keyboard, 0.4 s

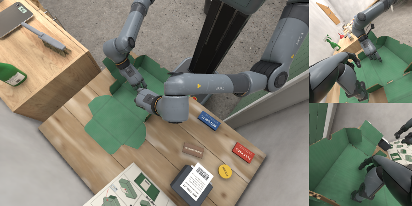R -101 736 369, 0 100 -1, 65 -1 -76, 46, tips 16 3 123, 27 88 125, 6 44 74, -13 40 65. L -35 599 212, -4 100 4, 82 5 -57, 27, tips 17 -16 107, 27 -76 109, 6 -44 75, -13 -40 67. Base. Camera 754, -2 94 34, 100 2 0

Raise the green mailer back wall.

L> a13 f79 s27 k1 l2
